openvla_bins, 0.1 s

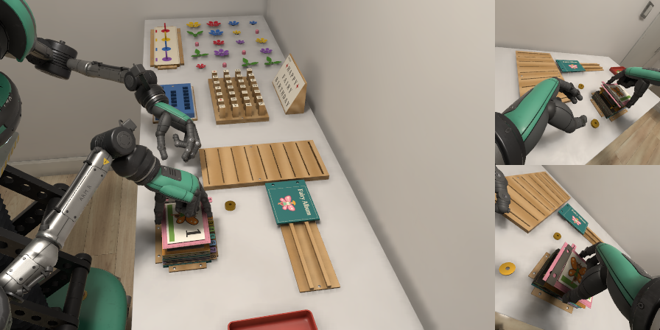R -129 101 918, 1 81 59, 98 -12 14, 60, tips 15 -4 125, 16 97 126, 6 45 63, -10 43 56, -22 41 51. L -168 -24 1053, -4 96 -29, -100 -4 1, 33, tips 15 -23 124, 24 -71 126, 7 -71 125, -10 -41 66, -22 -39 60. Base. Camera 719, 2 -78 -62

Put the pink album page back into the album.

128 129 125 125 129 128 121 129 128 129 128 128 128 128 128 128 128 128 128 128 128 128 128 128 128 128 128 128 89 128 128 128 128 128 128 128 128 128 128 128 128 128 128 128 128 128 128
